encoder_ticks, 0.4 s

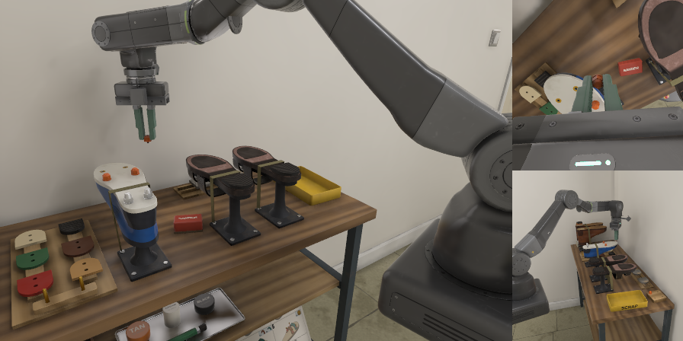R joints -21 61 34 0 84 -115, 745 194 223, 0 0 -100, -70 -72 0, 14. Torso joints 466. Base. Camera 7 589 452, 64 -67 -37, -72 -69 1
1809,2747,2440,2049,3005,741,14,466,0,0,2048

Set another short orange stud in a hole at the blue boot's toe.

1759,2787,2370,2049,3030,740,9,466,0,0,2048
